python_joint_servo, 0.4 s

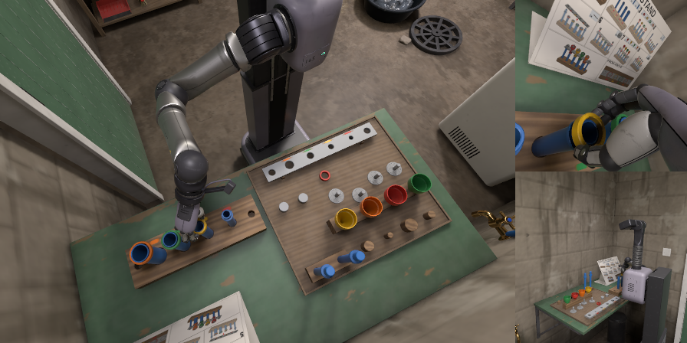R joints 147 115 51 108 -133 -84 44, 382 -526 175, 1 -1 -100, 66 -75 1, 35, tips 13 14 104, 20 62 105, 5 62 105, -8 36 47. Torso joints 814. Base. Camera 570 -426 869, -33 15 -93, 49 87 -3
arm.servo_j([2.568, 2.006, 0.894, 1.891, -2.321, -1.461, 0.759])
arm.gripper.move(0.035)
arm.move_thumb(0.013, 0.014, 0.104)
arm.move_index(0.020, 0.062, 0.105)
arm.move_middle(0.005, 0.062, 0.105)
arm.move_ring(-0.008, 0.036, 0.047)
torso.move(0.814)
base.move(0.000, 0.000, 0.000)

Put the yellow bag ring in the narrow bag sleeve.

arm.servo_j([2.559, 2.014, 0.878, 1.890, -2.332, -1.437, 0.767])
arm.gripper.move(0.020)
arm.move_thumb(0.014, 0.031, 0.101)
arm.move_index(0.019, 0.054, 0.104)
arm.move_middle(0.005, 0.053, 0.103)
